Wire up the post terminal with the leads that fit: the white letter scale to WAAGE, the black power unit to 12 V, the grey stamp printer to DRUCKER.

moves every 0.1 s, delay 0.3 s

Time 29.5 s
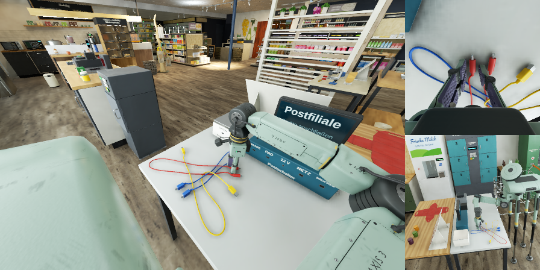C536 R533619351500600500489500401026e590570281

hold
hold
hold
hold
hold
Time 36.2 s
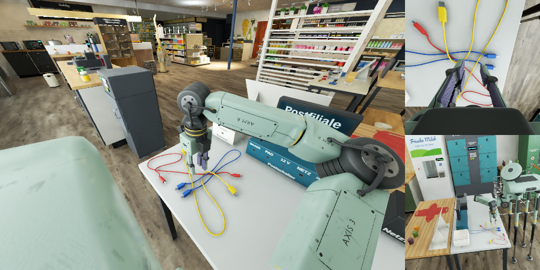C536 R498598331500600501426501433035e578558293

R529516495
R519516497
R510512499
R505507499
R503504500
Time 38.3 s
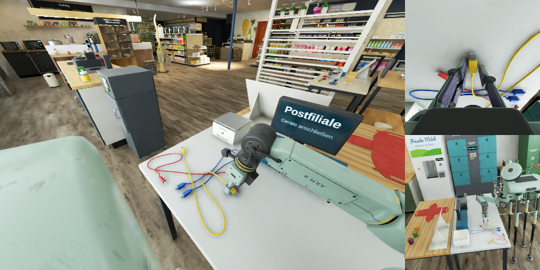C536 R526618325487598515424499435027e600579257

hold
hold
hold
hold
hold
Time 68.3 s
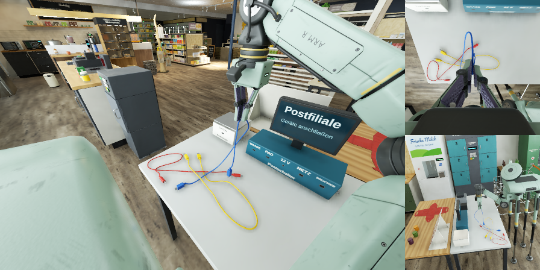C536 R530553342500600500569500428003e575535277

hold
hold
hold
hold
hold
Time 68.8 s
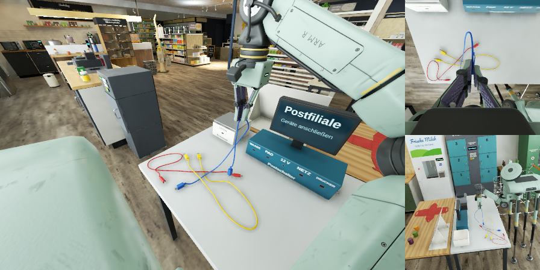C536 R530553342500600500569500428003e575535277

hold
hold
hold
hold
hold
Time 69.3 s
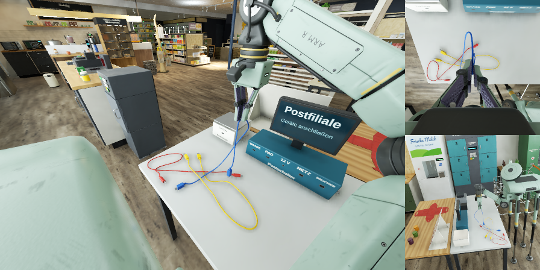C536 R530553342500600500569500428003e575535277

hold
hold
hold
hold
hold
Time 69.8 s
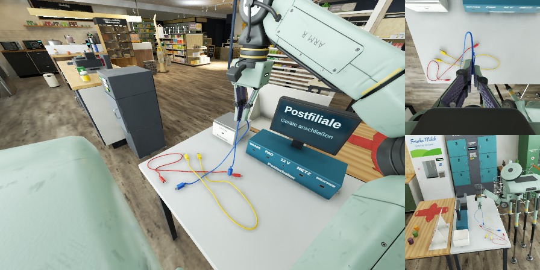C536 R530553342500600500569500428003e575535277

hold
hold
hold
hold
hold
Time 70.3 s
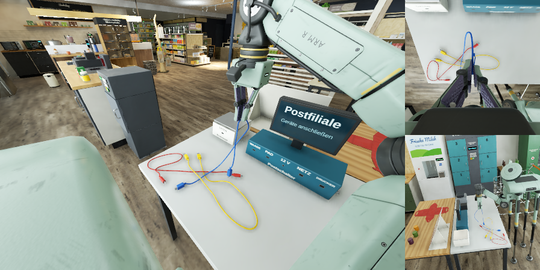C536 R530553342500600500569500428003e575535277

hold
hold
hold
hold
hold
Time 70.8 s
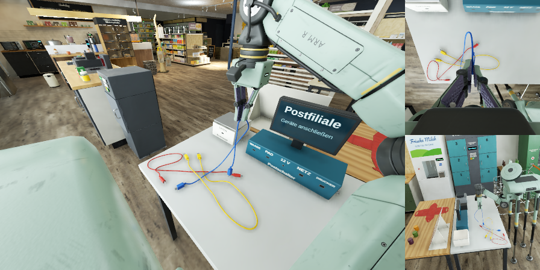C536 R530553342500600500569500428003e575535277

hold
hold
hold
hold
hold
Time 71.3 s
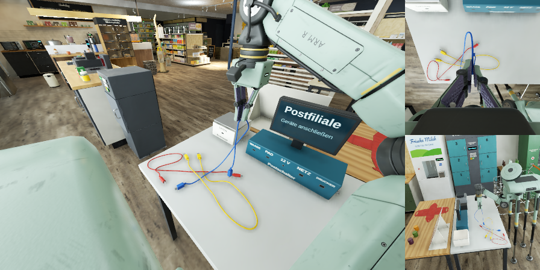C536 R530553342500600500569500428003e575535277

hold
hold
hold
hold
hold
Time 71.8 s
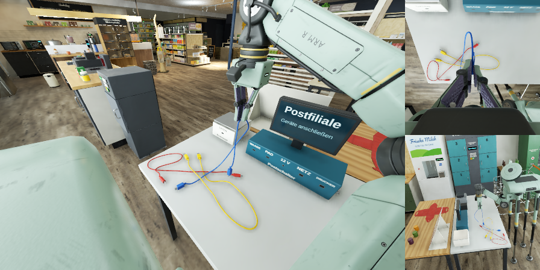C536 R530553342500600500569500428003e575535277

hold
hold
hold
R498500505500502500500
R495501511500504500500
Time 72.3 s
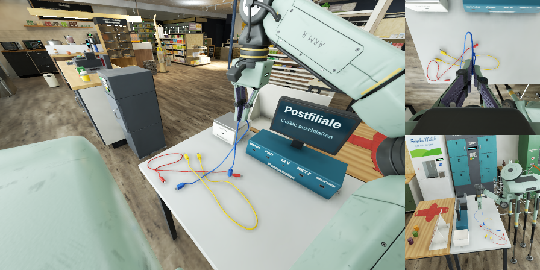C536 R530553342500600500569500428003e575535277

R490501521500507500500
R486501529500510500500
R482501538500513500500e474499531
R480502543501515500500e470502535
R478502545501515500500e465503536
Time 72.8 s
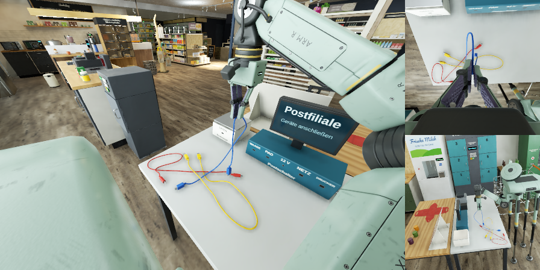C536 R527553348500600500564500423003e573534280

R478502546501516500500e461503535
R479503544501514500500
R480504541501513500500
R482506536502510499500
R484508532502508499500
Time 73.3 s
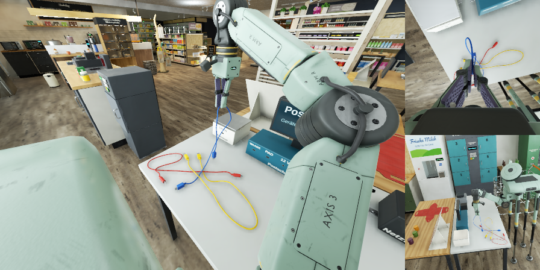C536 R517554370500600499541499409003e556535298

R486510529501506500500
R487511528501505500500
R491514525501506500500
R495516522501508499500
R503521518501510500500
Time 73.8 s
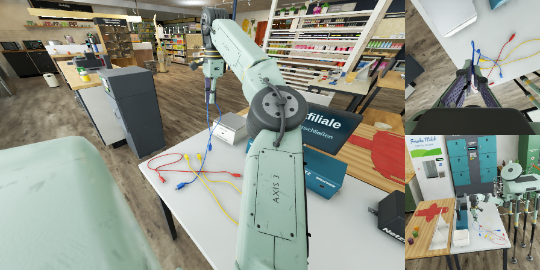C536 R508558387499600499527499404003e535538311

R508525515501512500500
R514527511500514500500
R514527506500515500500
R516527500500514500500e533505495
R517527495500513500500
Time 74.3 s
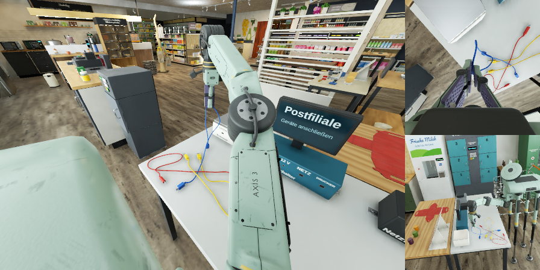C536 R508569397500600500510500400003e526544316

R517525490500512501500
R516526487500512501500
R517526485500512500500
R517526485500512500500
R516524486500511501500
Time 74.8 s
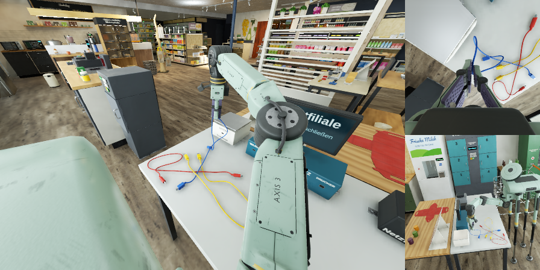C536 R516581396500600500488500401003e542548314

R516524487500510501500
R514523487499508500500
R512522487499506500500
R510520488500504500500
R509518488500503500500
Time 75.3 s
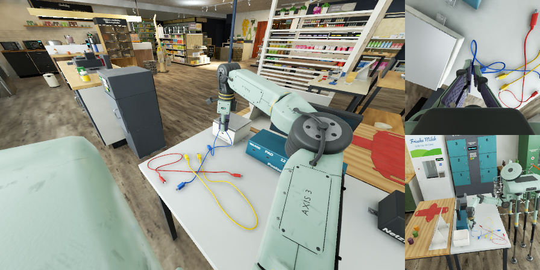C536 R524594389500600501468501405003e559550306

R508518488500502500500
R508518489500502500500
R508518489500502500500
R508517489499502500500
R509518489499502500500
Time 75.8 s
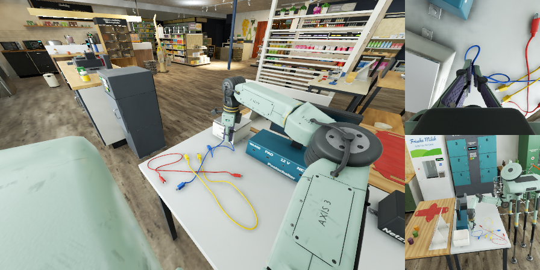C536 R530606381500600501461501408003e568553301

R509518489500502500500
R507516490500502501500
R506513491
R504510493500501500500
R503507496
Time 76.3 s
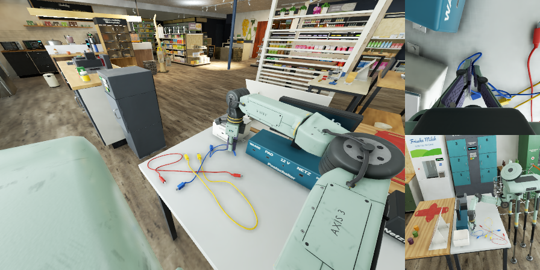C536 R534615376500600500457500410003e574556296

R501503498
hold
hold
hold
hold
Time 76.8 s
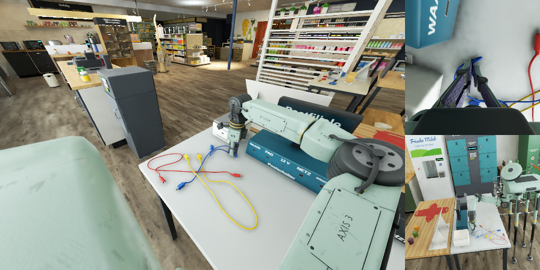C536 R536619373500600500456500410003e578557293

hold
hold
hold
hold
hold
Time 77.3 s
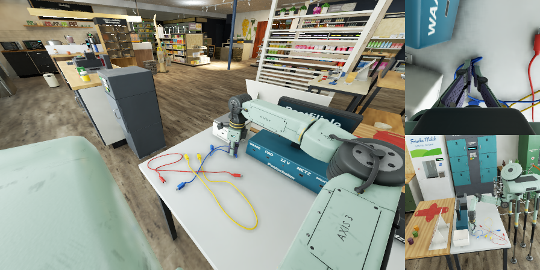C536 R536619373500600500456500410003e578557293

hold
hold
hold
hold
hold
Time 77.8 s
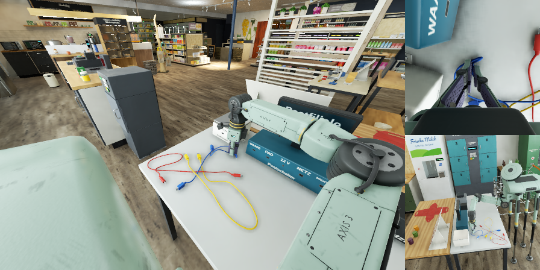C536 R536619373500600500456500410003e578557293

hold
hold
hold
R500501500500500500525
hold
hold
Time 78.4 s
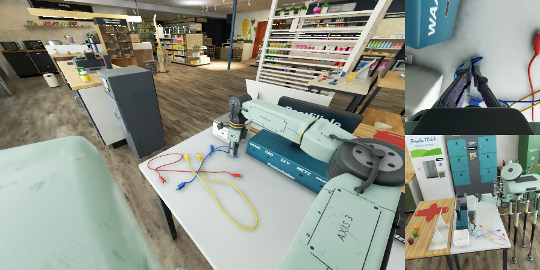C536 R536619373500600500456500410003e578557293

hold
hold
hold
hold
hold
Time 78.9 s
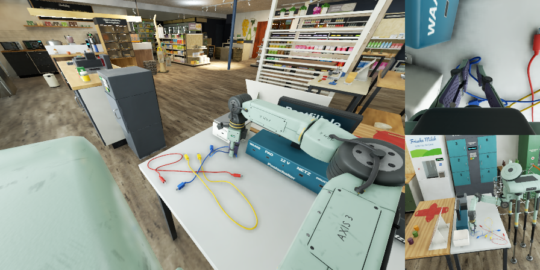C536 R536619373500600500456500410017e578557293

R500497501
R500490500
R500480500
R500471500e497494500
R499463500e496496502
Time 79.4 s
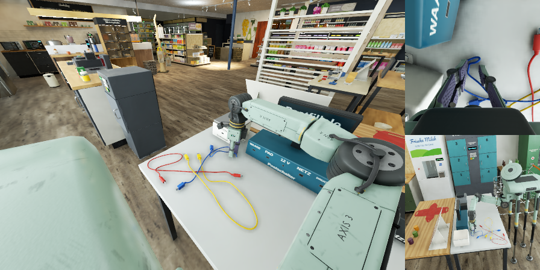C536 R536618373500600500456500410027e577557293

R498461500499498500500e494493502
R494464499499491500500
R488472499498483501500
R481485497497474501500
R476495497496465500503
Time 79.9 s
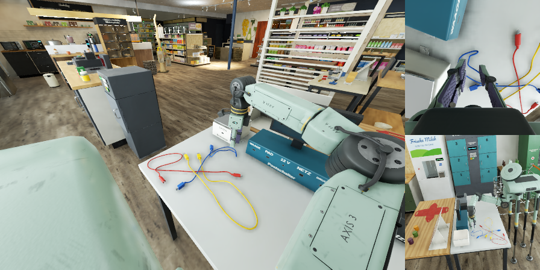C536 R535601373500600500458500409028e576553293

R472501496496459500500
R468504496495455499500
R468506495495455498500
R467505495495455498500
R467505495496455498500
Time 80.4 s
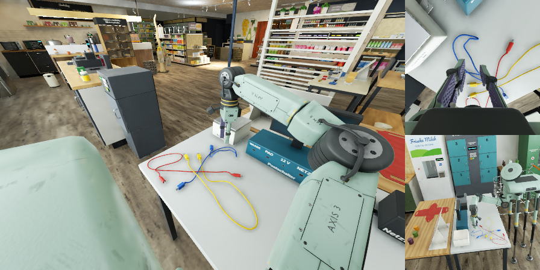C536 R525595372500600495507495400031e570553299

R467505494496455497500
R468506494497454496503
R467505494498454496500
R468505494499455496500
R468505493499455495500
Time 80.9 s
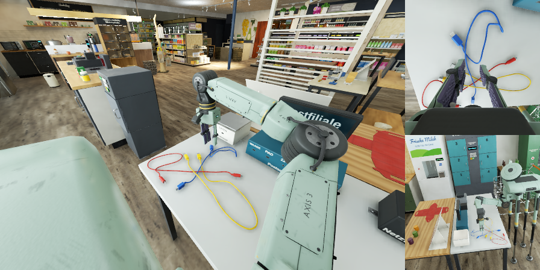C536 R507598369512599491581485443031e560556308

R468506493500456495500
R469507494500459496500
R472510494500466497500
R476513495501475498500
R481515496501485499500
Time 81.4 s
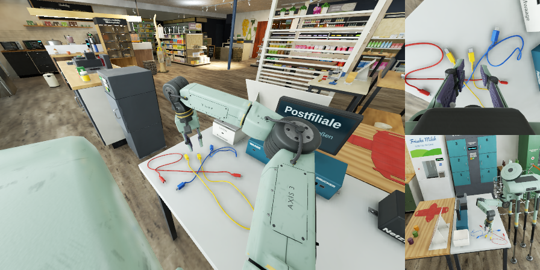C536 R492601366522597503597478511034e552557313

R486515497500493500500
R491512499
R494508499
R498504499
hold
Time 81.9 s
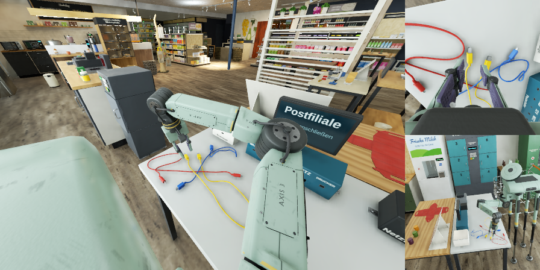C536 R480608363523597512584474548034e547559317

hold
R500500500
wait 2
R501505500500500500485
R502510500
R501513500
R500512500
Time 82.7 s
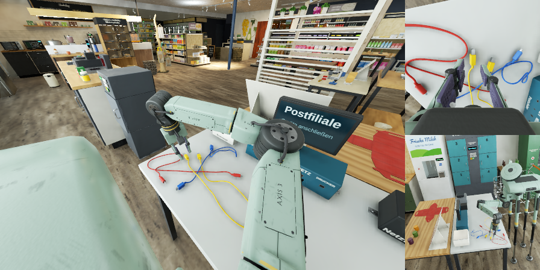C536 R479609363522597512584474548034e547560317

R500509500
R500506501
R500504500
R500504500
R501503500
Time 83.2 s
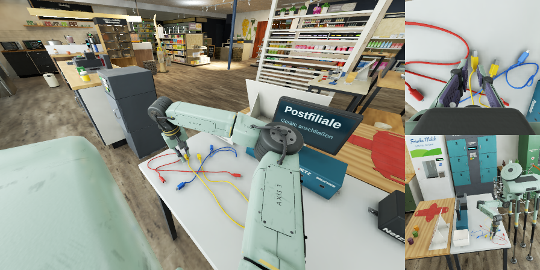C536 R479615363523597512584474548019e547563318

R502502501
R504502502
R505502503
R505503503500500500500
R504503502
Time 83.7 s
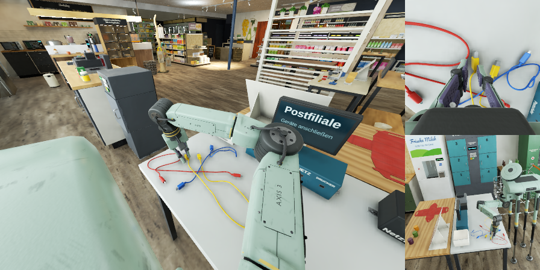C536 R479616363522597513584474548019e548563318

R502503501
R502504501
R501505500
R500506500
hold
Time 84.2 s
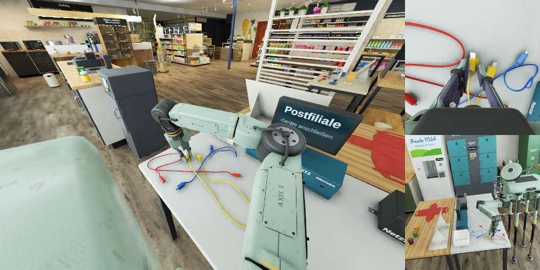C536 R482616365523597513584474547020e549563317

hold
R500501501500500500496
hold
R500501500500500500494
hold
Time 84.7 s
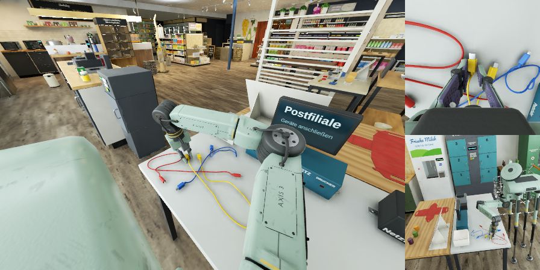C536 R482618365523597513584474548019e549564317

R501501500498500503500
R502502501495500509500
R504503502492500514500
R504503502491500516500
R503503502492500513507
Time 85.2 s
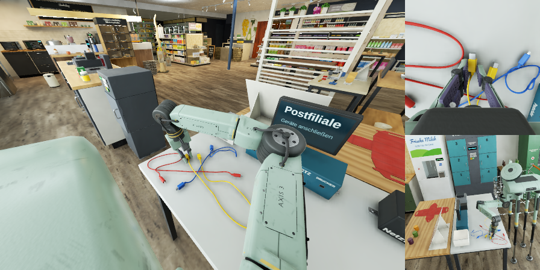C536 R482618365521597512584476548017e550565317

R502502501
R501502501499500502500
hold
R501502501500500500500
hold
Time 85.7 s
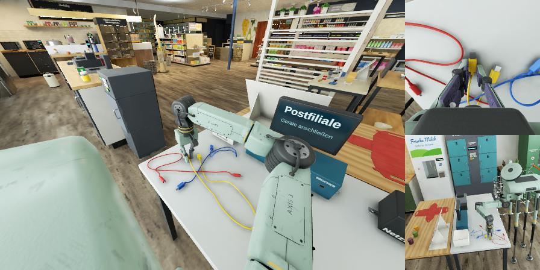C536 R483618365500600500587500549015e557572315

R500501500500500499490
hold
hold
hold
hold
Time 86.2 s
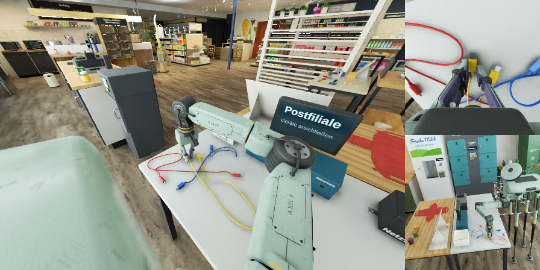C536 R483618365500600500587500550015e557572315

R501501500500500500500
hold
hold
hold
R500498500
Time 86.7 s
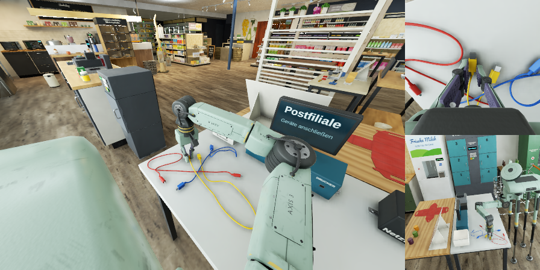C536 R484618365500600500587500550015e557572315

R500494499
R502487495500501500500
R506481488500503500500
R511478476500507500500e516480485
R515479465500510500500e524473476
R520481453500512500500e530476470
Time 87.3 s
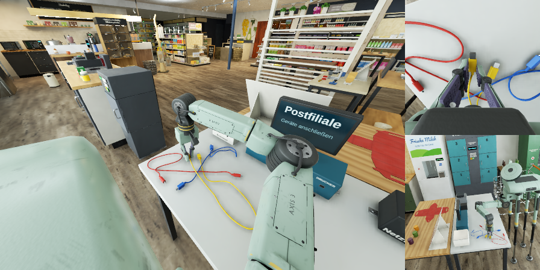C536 R484615364500600500587500549015e557570314

R523484447499514500500e533484467
R526484443499515500500
R527484443498515500500
R530487445498516500500
R533490450498516500500
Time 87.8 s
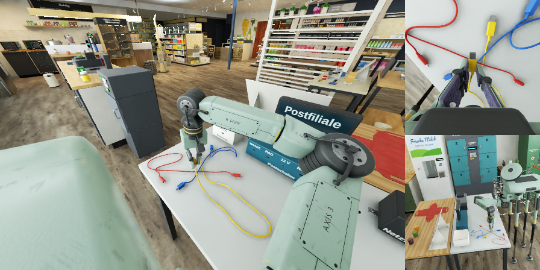C536 R492606346500600502594499533015e570560302

R541493452499516500500
R546496455499515500500
R549499459498515500500e530510435
R551500461498515500500e523500421
R552500462499515500500e516500415
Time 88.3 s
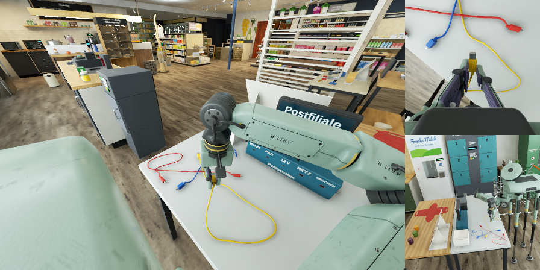C536 R511599316500600502600500503015e588557278

R552500462499515499500e507498411
R553500464499515500500e497499411
R555500465499516500500e488500412
R556500467499516500500e479497417
R554501472499515499500e477498433
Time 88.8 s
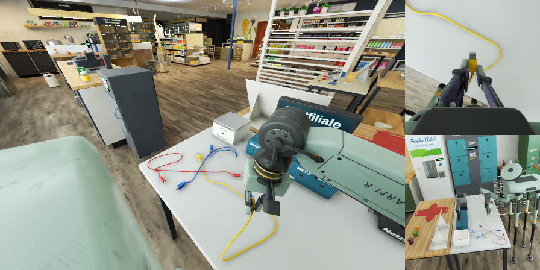C536 R537599296500600501597500477015e599560237

R553502484499515499500e484503457
R549504500500515499500e490498480
R547508519500516499500e498491502
R543510533500515499500e506489521
R538511542500514499500
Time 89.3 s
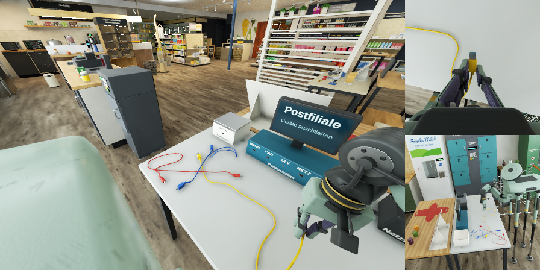C536 R565600284499600500587501451015e591561201

R536512544500513498500
R533511540501510498500
R529510534501506499500
R522508524501503499500
R516507518
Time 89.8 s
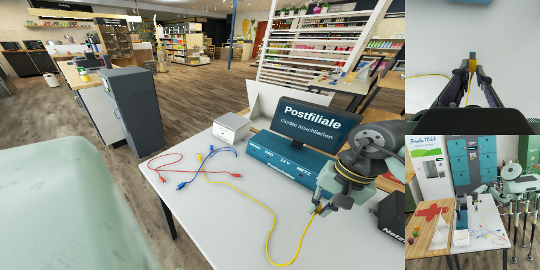C536 R583605299499600499574500432015e594557211

R510505512
R507503508
R504501504
hold
hold
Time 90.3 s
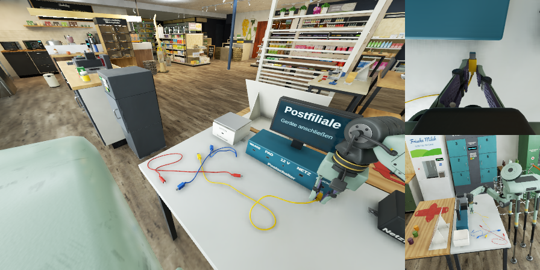C536 R594609311500600499569499428015e597559221

hold
hold
hold
hold
hold
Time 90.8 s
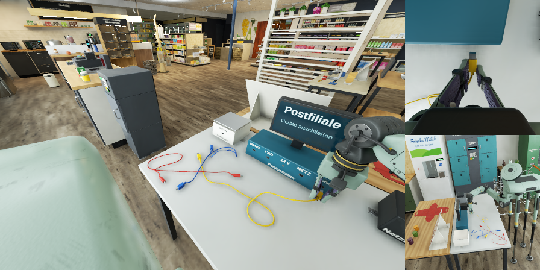C536 R595609312500600500569500428015e597559222

R501500501
R502500502501500500500
R503500503501501500500
R503499504
R503499505
R504500505501500499500
R504500504
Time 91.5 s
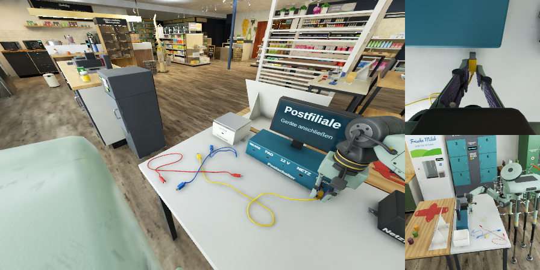C536 R596609313500600501569500427015e597560222

R504500504
R504500504
R505500504
R505500504
R505500505
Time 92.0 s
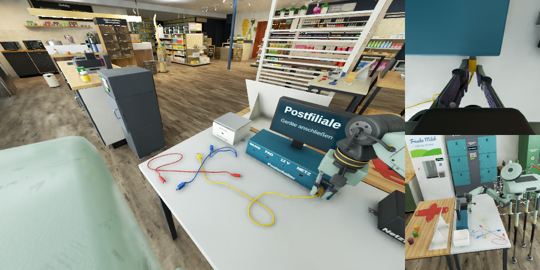C536 R597609315501600501569500427015e598560224

R505500505
R505500505
R507500506
R508500507
R508500507
